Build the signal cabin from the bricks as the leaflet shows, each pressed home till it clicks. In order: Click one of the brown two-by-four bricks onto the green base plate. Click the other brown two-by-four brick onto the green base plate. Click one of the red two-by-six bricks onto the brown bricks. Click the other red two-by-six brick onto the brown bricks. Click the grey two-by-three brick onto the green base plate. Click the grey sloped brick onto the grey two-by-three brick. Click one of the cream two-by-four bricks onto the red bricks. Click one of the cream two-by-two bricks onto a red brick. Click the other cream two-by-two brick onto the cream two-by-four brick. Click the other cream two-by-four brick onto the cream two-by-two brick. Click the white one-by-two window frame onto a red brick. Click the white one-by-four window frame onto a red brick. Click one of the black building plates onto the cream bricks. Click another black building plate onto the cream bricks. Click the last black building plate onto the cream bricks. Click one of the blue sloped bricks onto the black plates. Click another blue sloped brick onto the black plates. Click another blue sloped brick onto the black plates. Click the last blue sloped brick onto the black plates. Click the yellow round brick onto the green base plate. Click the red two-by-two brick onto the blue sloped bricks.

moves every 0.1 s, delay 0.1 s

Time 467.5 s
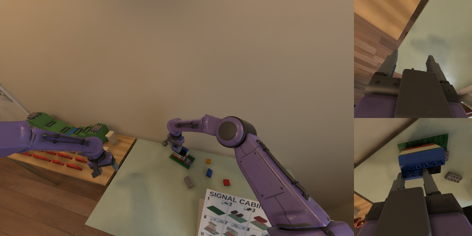C541 R500667366500600500583500445046e547568312 L410659326500600500598500520073e408536278

hold
R500509500
R500505500
R500503500
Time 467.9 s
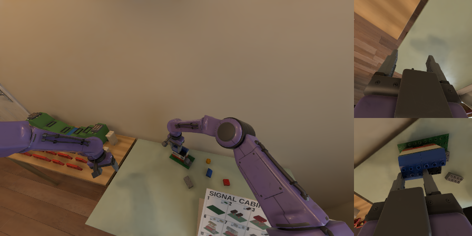C541 R500668366500600501583501445046e547569313 L410659326500600500598500520073e408536278

R500502500
hold
hold
hold
R500502500499500500510
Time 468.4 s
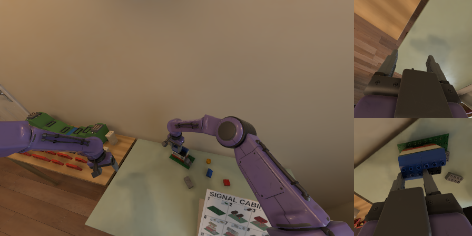C541 R501668365500600500583500445046e547568312 L410659325500600500598500520073e408536277

R500502500499500500506
R500501500
hold
R500493499500499500500
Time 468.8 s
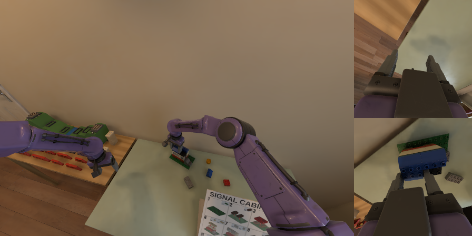C541 R501669365500600500583500445052e547568311 L410659325500600500598500520073e408536277

R500483499501498500500
R504474497500490500500e513480499
R512470491500477500500e524473499
R520471486500465500500e532471499
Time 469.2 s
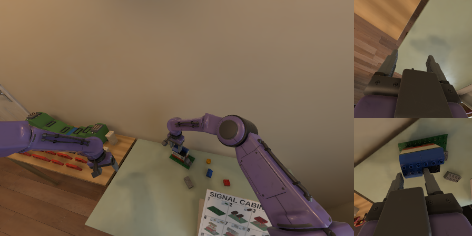C541 R501665365500600500585500447052e548565311 L410659325500600500598500520073e408536277

R525477481500458500500e538473498
R528483479500455500500e541478497
R529489479499454500500e541485497
R529493479499453499500e541490496
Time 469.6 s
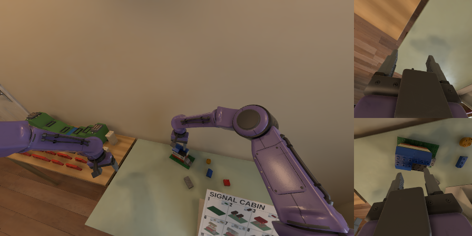C541 R506657361500600500598500478052e559557311 L410659325500600500598500520073e408536277

R529497480499453499500
R528500482500453499500
R528503483500454500500
R527506484499454500500e536506495
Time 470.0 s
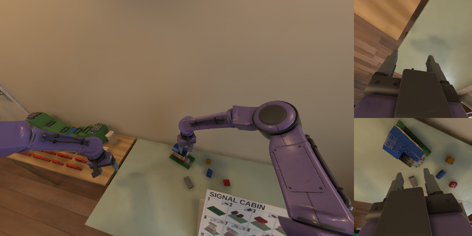C541 R517655354500600500594500534052e571554310 L410659325500600500598500520073e408536277

R527508485499453500500e535509495
R526510486499453499500e534513495
R526512487500453499500
R525514488500453500500
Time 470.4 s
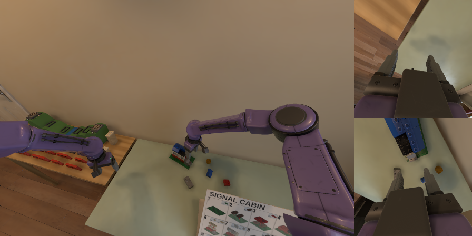C541 R525657349500600500566500575052e582556308 L410659325500600500598500520073e408536277

R525516488500454500500
R524518489500454500500
R524519489500454499500e525518493
R523521489500453499500e524520493
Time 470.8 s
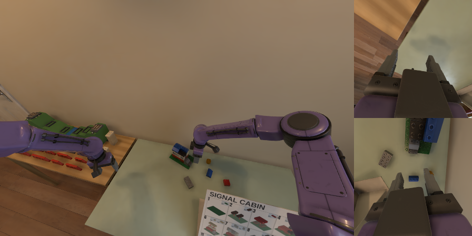C541 R533662346500600500521500598052e591560306 L410659325500600500598500520073e408536277

R523522489500453499500e524521492
R523523488500453500500
R523524487500453500500
R523525486500453500500
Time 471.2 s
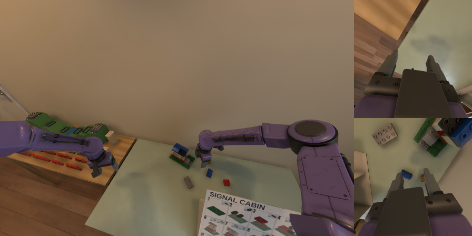C541 R540669342500600500471500596052e599567304 L410659325500600500598500520073e408536277

R523527485500453500500
R522527485500456500500e516518491
R521527485500460500500e515518491
R517521488500469500500e512515492
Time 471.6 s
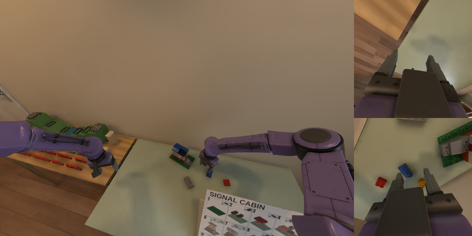C541 R547677338500600500429500570052e604572301 L410659325500600500598500520073e408536277

R511513492500481500500
R505506496
hold
hold
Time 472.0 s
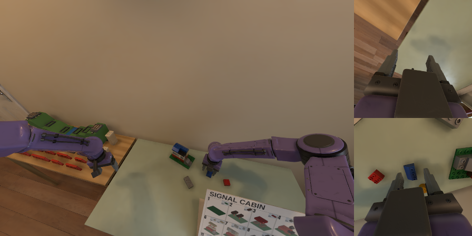C541 R551682335500600500413500549052e607575299 L410659325500600500598500520073e408536277

hold
R501506502500498500475
R503511503
R503514503
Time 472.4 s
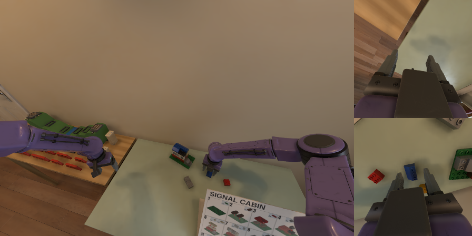C541 R552682335500600500412500548048e608575299 L410659325500600500598500520073e408536276

R502513502500499500500
R500509501500499500500
hold
hold
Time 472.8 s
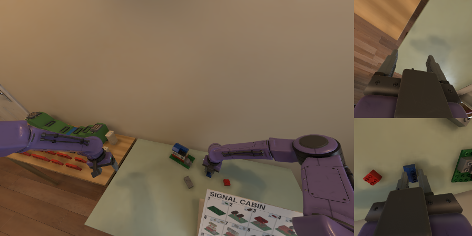C541 R552686336500600500411500546027e606577300 L410659325500600500598500520073e408536276

R500500500
hold
hold
R500500500500500500473
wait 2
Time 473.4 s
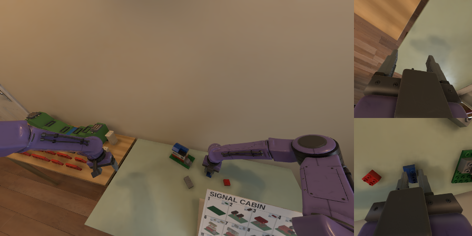C541 R552686336500600500411500546023e606577300 L410659325500600500598500520073e408536276

hold
R500494500500502500500
R499483501500505500500
R496468504500513500500e506483495
R490453508500524500500e502477497
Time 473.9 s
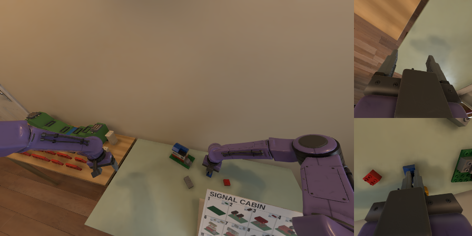C541 R552685336500600500412500547008e606576300 L410659325500600500598500520073e408536276

R484445512500535500500e498473499
R478444515500542500500e491471503
R473447518500546500500e482471508
R469451520500547500500e477471510
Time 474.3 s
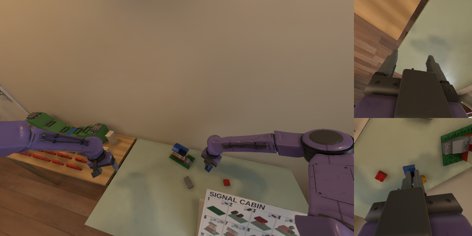C541 R548670339500600500431499572008e607569299 L410659325500600500598500520073e408536277

R465457522500548500500e468473514
R462464524500548500500e463476515
R457473525500548500500e456480517
R452483527500548500500e449487519
